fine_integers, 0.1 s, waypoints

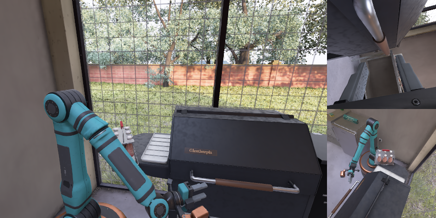R 630 -201 850, 99 12 -1, 1 -1 100, 45. Base. Camera 312 -680 1380, 25 93 -26, 97 -26 1
63008,-20067,85001,11651,12945,12981,4539,0,0,0

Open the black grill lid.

62845,-19859,85168,11503,13065,12951,4539,-3673,5579,19
